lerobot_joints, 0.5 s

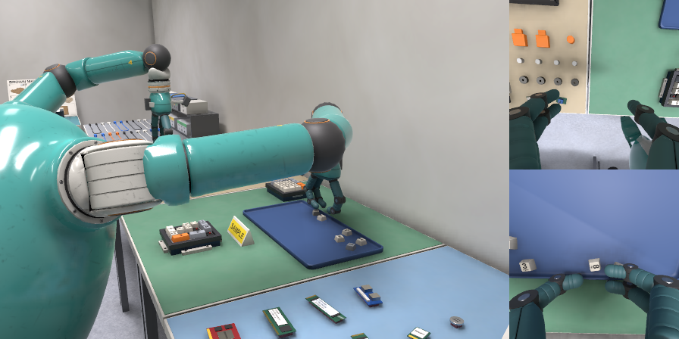R joints 112 57 -74 67 93 -91 -34, 642 -227 26, -1 0 -100, 34 94 0, 27, tips 0 -23 130, 12 21 131, -12 21 131. L joints 129 75 -73 109 -69 99 -49, 473 186 172, 1 0 -100, -41 -91 0, 97, tips 0 58 145, 12 -57 146, -12 -57 147. Torso joints 343. Base. Camera -238 -799 417, 71 65 -26, 67 -74 -3
{"right_j1.pos": 112.2, "right_j2.pos": 56.6, "right_j3.pos": -73.6, "right_j4.pos": 67.3, "right_j5.pos": 93.1, "right_j6.pos": -91.1, "right_j7.pos": -34.0, "right_grip.pos": 21, "right_thumb_x.pos": 0.0, "right_thumb_y.pos": -22.6, "right_thumb_z.pos": 129.9, "right_index_x.pos": 11.5, "right_index_y.pos": 21.0, "right_index_z.pos": 130.7, "right_middle_x.pos": -11.5, "right_middle_y.pos": 21.4, "right_middle_z.pos": 130.5, "left_j1.pos": 129.4, "left_j2.pos": 74.8, "left_j3.pos": -73.0, "left_j4.pos": 108.5, "left_j5.pos": -68.9, "left_j6.pos": 98.6, "left_j7.pos": -49.3, "left_grip.pos": 77, "left_thumb_x.pos": 0.0, "left_thumb_y.pos": 57.6, "left_thumb_z.pos": 145.2, "left_index_x.pos": 11.5, "left_index_y.pos": -57.4, "left_index_z.pos": 146.3, "left_middle_x.pos": -11.5, "left_middle_y.pos": -56.6, "left_middle_z.pos": 146.8, "t1.pos": 343.4, "forward.pos": 0.0, "left.pos": 0.0, "turn_left.pos": 0.0}

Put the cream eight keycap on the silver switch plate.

{"right_j1.pos": 110.6, "right_j2.pos": 56.4, "right_j3.pos": -73.6, "right_j4.pos": 67.9, "right_j5.pos": 92.1, "right_j6.pos": -89.1, "right_j7.pos": -33.1, "right_grip.pos": 11, "right_thumb_x.pos": 0.0, "right_thumb_y.pos": -16.7, "right_thumb_z.pos": 129.1, "right_index_x.pos": 11.5, "right_index_y.pos": 13.4, "right_index_z.pos": 130.8, "right_middle_x.pos": -11.5, "right_middle_y.pos": 13.8, "right_middle_z.pos": 130.5, "left_j1.pos": 129.4, "left_j2.pos": 74.8, "left_j3.pos": -73.0, "left_j4.pos": 108.5, "left_j5.pos": -68.9, "left_j6.pos": 98.6, "left_j7.pos": -49.3, "left_grip.pos": 78, "left_thumb_x.pos": 0.0, "left_thumb_y.pos": 58.4, "left_thumb_z.pos": 146.0, "left_index_x.pos": 11.5, "left_index_y.pos": -57.4, "left_index_z.pos": 146.2, "left_middle_x.pos": -11.5, "left_middle_y.pos": -57.4, "left_middle_z.pos": 147.0, "t1.pos": 343.4, "forward.pos": 0.1, "left.pos": 0.0, "turn_left.pos": 0.0}
